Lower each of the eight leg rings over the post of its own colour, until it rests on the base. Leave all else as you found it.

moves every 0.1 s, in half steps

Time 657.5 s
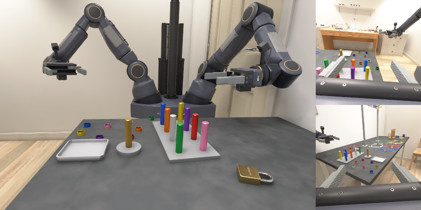C515 R416517426565507424424496435110e420454501 L540516394400507496496500600110e599460455

R501498503 L501498503500500500460
L493502501501500498460
L482508501500500496460
L460516498502498490500
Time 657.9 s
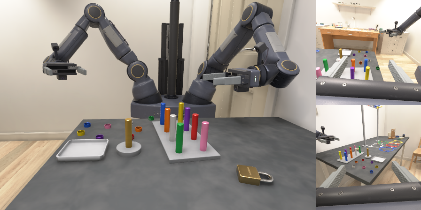C515 R416517426565507424424496435110e420454501 L538518394401509496496500600090e598460455

L434524496503496482460
L419530496506494472460
L415532496506492466468
L417528495505490463500
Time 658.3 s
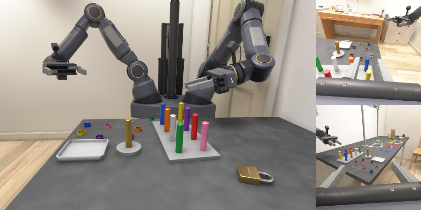C515 R416517426565507424424496435110e420454501 L522523393404527493492497600040e590457456

L423526493505490463500
L426524494505492463500
L430524496505492463500
L434522496507492464500
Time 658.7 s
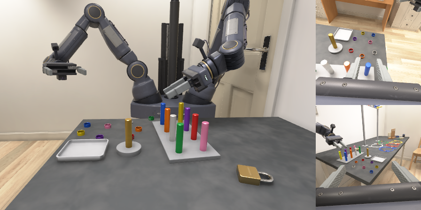C515 R416517426565507424424496435110e420454501 L506529391415552489485496599037e577453458

L433520495507490464500
L434520496505490463500
L433522499505492463500
L432524497507492464500e387516515
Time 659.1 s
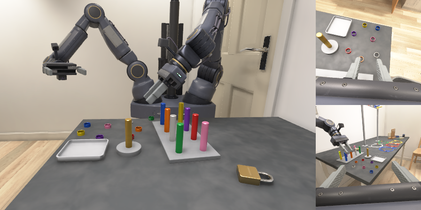C515 R416517426565507424424496435110e420454501 L492534390433573488478496597037e558453460

L429526498507492464500
L423528497505492463500
L419532496505492463500
L416534497505492467500
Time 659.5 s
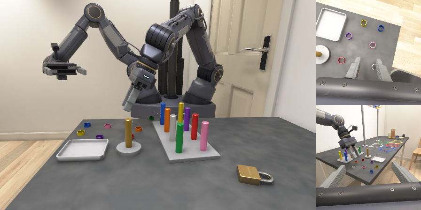C515 R416517426565507424424496435110e420454501 L473541388459591489471498596037e533461462

L421536497505492474500
L436530497503494482500
L457522499500498489500
L478510499500498496500
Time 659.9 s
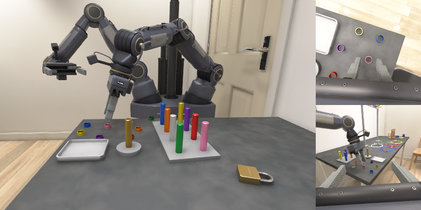C515 R416517426565507424424496435110e420454501 L461547387471595490468500595037e519476459

L493502501
hold
hold
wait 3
L503496503
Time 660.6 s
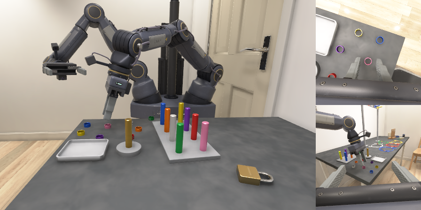C515 R416517426565507424424496435110e420454501 L460548387471595490467500595037e518477459

hold
hold
hold
L504510502
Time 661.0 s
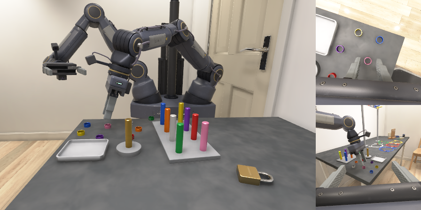C515 R416517426565507424424496435110e420454501 L460547388471595490467500595037e518477459

L503524503
L501532503500502500500
L501530503500502500477
L502520501
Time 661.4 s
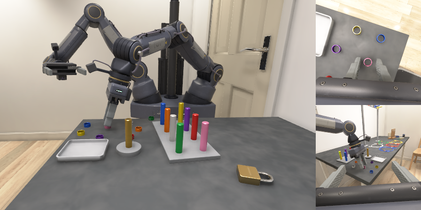C515 R416517426565507424424496435110e420454501 L460553388471595490468500595037e517479458

L502506501
hold
hold
L501498503
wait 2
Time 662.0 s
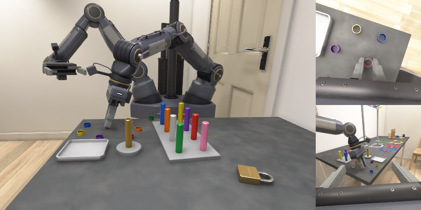C515 R416517426565507424424496435110e420454501 L460555388471595490468500595019e517479458

hold
L504486502
L510470498499498502500
L530454485499496502500
L556450472500494500500
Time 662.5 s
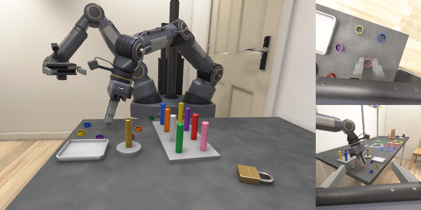C515 R416517426565507424424496435110e420454501 L463549386470595490467500594019e519476459

L575446458500492500500
L584448456500488500500
L588450453500486500500
L591454450500486500500
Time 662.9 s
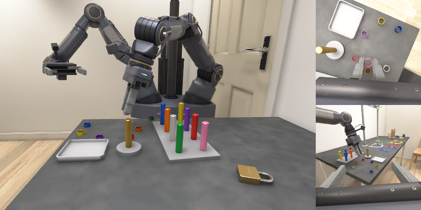C515 R416517426565507424424496435110e420454501 L477540378471595488461500592019e528471455

L589460449500486500500
L592464448500484500500
L594468449500484500500
L596476448498486499500e534508471
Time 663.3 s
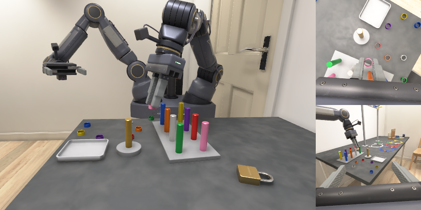C515 R416517426565507424424496435110e420454501 L496532367472595485451500587019e537469450

L595484447498486499500
L593492446500488500500
L588502451500490500500
L579512458500492500500
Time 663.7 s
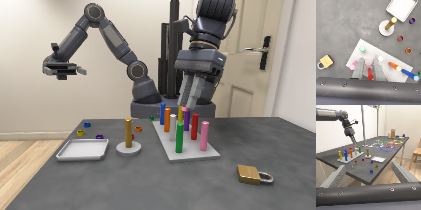C515 R416517426565507424424496435110e420454501 L519530354475595482442500581019e546474443

L556514472500494500500
L534512482
L517504492
L507500499
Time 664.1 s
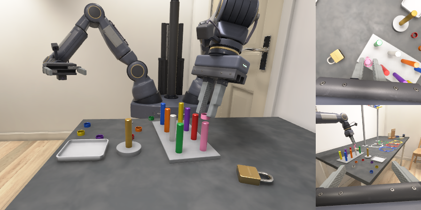C515 R416517426565507424424496435110e420454501 L527532350475595482440500580019e550477439

hold
hold
L503502503
L505506504
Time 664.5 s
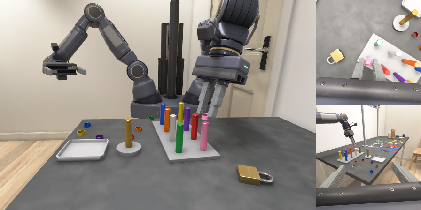C515 R416517426565507424424496435110e420454501 L527532350475595482440500580019e550477439

L503512503
L501516503
L501512503
hold
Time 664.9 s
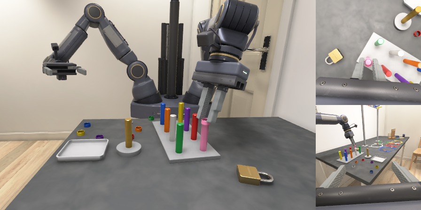C515 R416517426565507424424496435110e420454501 L528535350475595482440500580019e550477439

hold
hold
L501508503
L501522503
L501536503
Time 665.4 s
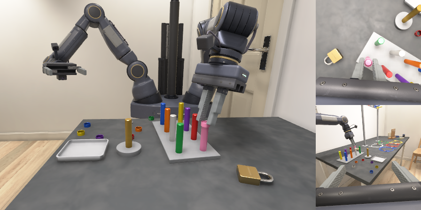C515 R416517426565507424424496435110e420454501 L527538350475595482440500580019e550477439

L502544501
L502550501
L501550503
L501538503
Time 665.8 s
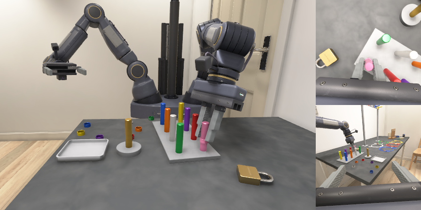C515 R416517426565507424424496435110e420454501 L527548350475595482440500580019e549479438

L502524501497500501518
L502514501
L501506503500500500500
hold
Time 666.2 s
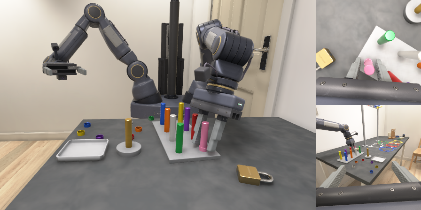C515 R416517426565507424424496435110e420454501 L527552350475595481440500580037e549480438

hold
hold
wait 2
R508504492503500503460 L510490507
R515512480506500507460 L520478515
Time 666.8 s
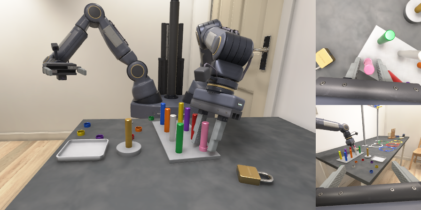C515 R416518425565508424424496435110e420454501 L528552350475595481440500580037e549479438

R525522461514500513460 L533460529497496501500
R531532448521500518500 L545446541496494505500
R534536445525500522500 L556436552492490508500
R532536451529500523460 L560436558492486508500e529418569
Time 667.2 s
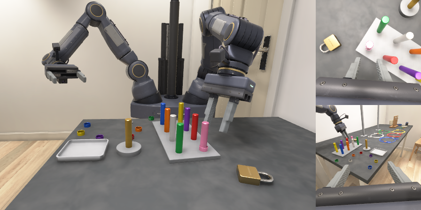C515 R422524415564525427425496434083e422453498 L537542358473593477437501577037e553465447

R529532454530500526460 L562432564490484509500e534420578
R526528455528502525468 L565436562489482511500e543426582
R524526458528502525500 L566442563488480512500e551434583
R524526460530500526500 L570444565488480512540e556442587
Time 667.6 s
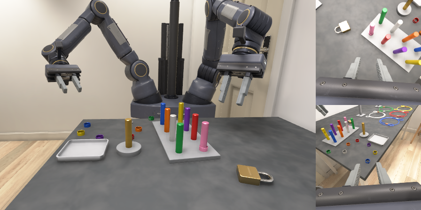C515 R428531405557551435426497433037e425451495 L550528371470589465427502568037e562448465

R523524462528500525500 L569450567491482511540
R523524462528500525500 L571454567491484511540
R523522462529500523500 L568464564492486509540
R524520460529500523500 L561476556493490506540
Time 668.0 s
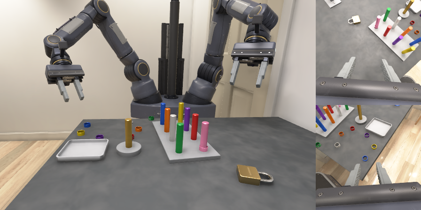C515 R433536396546573449427498432037e427451488 L564519385468583454419500558067e576440484

R523520457528502525500 L545488543497494503540
R526520455528502527500 L531494529499498502530
R527522453527500524500 L514498513
R531524448528500525500
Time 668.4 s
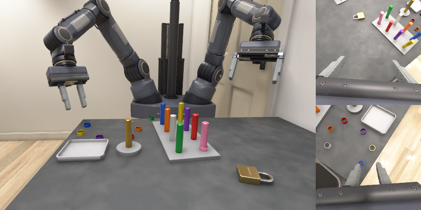C515 R438541386531589466427499431037e431453475 L571517392467581452417500556110e583439492

R533526444527502523500 L499500502
R535524443524500521500
R527520457516500513500
R519512471508500508500 L501498503
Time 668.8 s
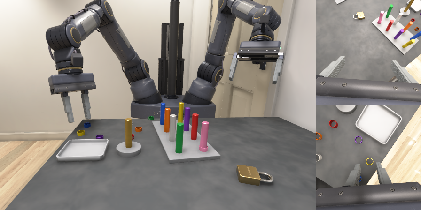C515 R444546376518596481427500431037e439459458 L571517392467582452417500556110e583439492

R507504488
R503500497
hold
hold
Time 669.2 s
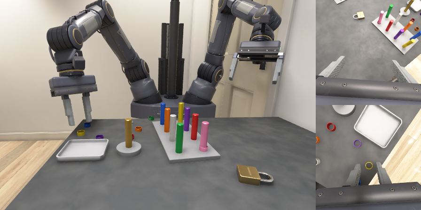C515 R446547373516597482427500432037e440460456 L571517392467582452417500556110e583439492

hold
hold
L499498502
R501496503
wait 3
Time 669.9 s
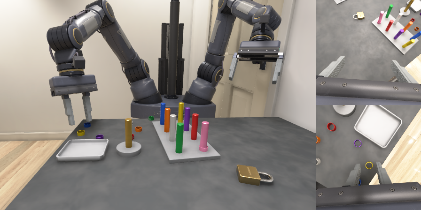C515 R446547373516597482427500432037e440460456 L571517392467582452417500556110e583439492

R499510502
R499522502
R499530502 L499500502
R501530503500502500477
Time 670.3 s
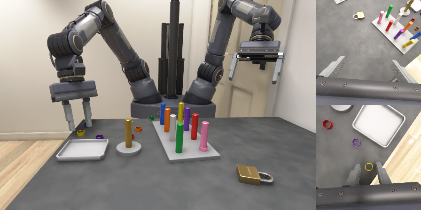C515 R446552373516597482427500432037e440462455 L571517392467582452417500556110e583439492

R501520503
R501508503
R499502502
hold
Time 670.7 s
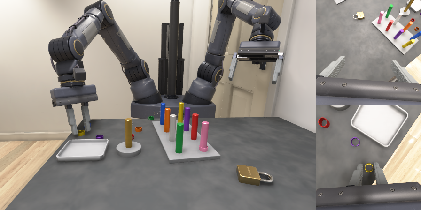C515 R446554373516597482426500432020e440462454 L571517392467582452417500556110e583439492

hold
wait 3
R503486503
R508472506500498500500
R534458512500496500500
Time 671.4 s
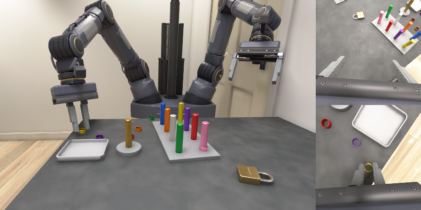C515 R446553374516597482426500432019e440461455 L571517392467582452417500556110e583439492

R561452520500494500500e514474523
R581450524500492500500 L501498503
R591452526500488500500
R597456527500486500500
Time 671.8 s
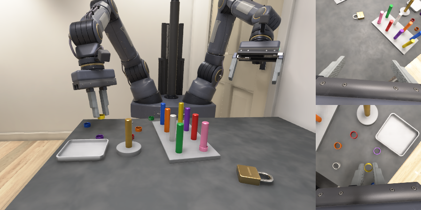C515 R462542378517597483431500427019e444455460 L571517392467582452417500556110e583439492

R598460529500486500500
R602462531501484498500
R600468530501484498500
R600472530500486500500
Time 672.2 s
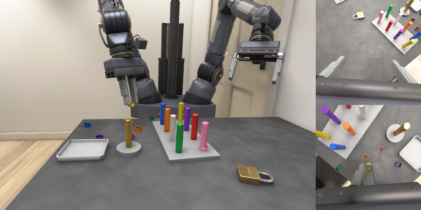C515 R483534384519597485440500420019e451451464 L571517392467582452417500556110e583439492

R605476530500486500500
R607482530500486500500
R603488529500486500500e530500491
R595496528500488500500
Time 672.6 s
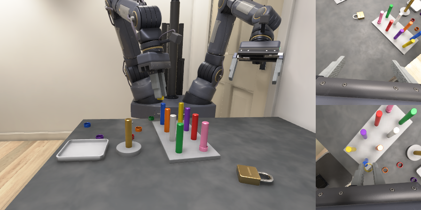C515 R505531390520597487448500415019e458449463 L571517392467582452417500556110e583439492

R587502526501492498500
R564504519499496497500
R540504513
R517504507500498500500
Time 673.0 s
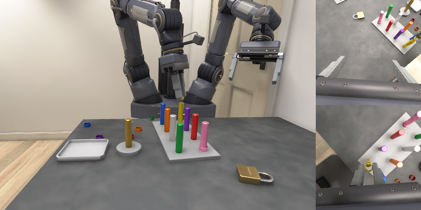C515 R519532395521597488451500413019e463449462 L571517392467582452417500556110e583439492

hold
R499498502
hold
hold
R500500500
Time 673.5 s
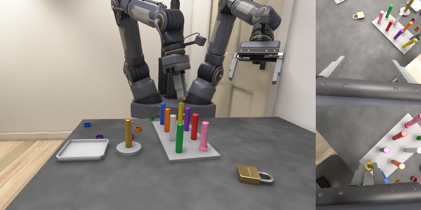C515 R520532395521597489452500412019e464450461 L571517392467582452417500556110e583439492

R498502499
R498504499
R497506501
R497512501
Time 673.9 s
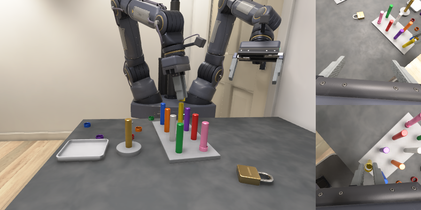C515 R520533394521597489452500412019e464450461 L571517392467582452417500556110e583439492

R497516501
hold
hold
R501500503
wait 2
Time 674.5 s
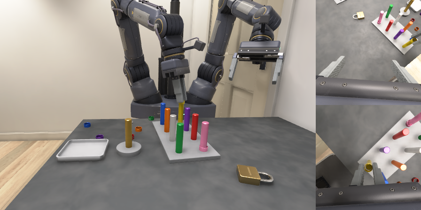C515 R520535394521597488452500412019e464450460 L571517392467582452417500556110e583439492

hold
R499508502
R498520504
R498538504
R498548504
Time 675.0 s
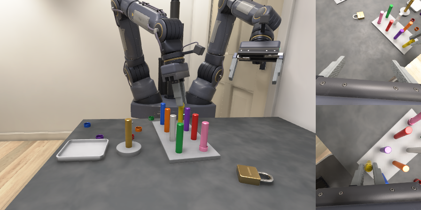C515 R520539394521597488452500412019e464451459 L571517392467582452417500556110e583439492

R500552504
R501550503
R501538503
R499524502500500500518
